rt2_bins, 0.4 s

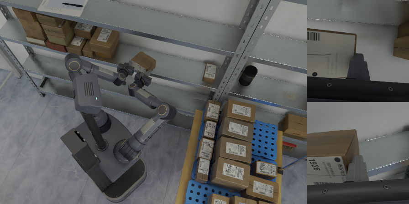R 534 127 1167, 92 30 -25, 30 -95 -4, 0. L 484 279 1170, 81 47 -34, -50 87 1, 0. Base. Camera -180 -621 2583, 35 34 -87, 73 -69 2

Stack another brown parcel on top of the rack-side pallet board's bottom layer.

0 128 128 128 128 128 128 254 128 128 128 128 128 128 254 140 124 120
